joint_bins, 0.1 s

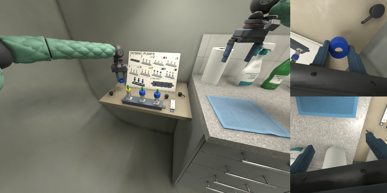R joints 133 74 -104 111 -69 111 -140, 598 -486 302, 0 0 -100, 0 100 0, 110. L joints 112 31 -112 88 108 -81 48, 864 123 88, 0 1 -100, 7 100 1, 38. Torso joints 472. Camera 149 -10 428, 81 -6 -58, -8 -100 0

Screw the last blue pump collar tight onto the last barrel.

128 128 128 128 128 128 128 255 133 129 125 135 132 129 168 74 129
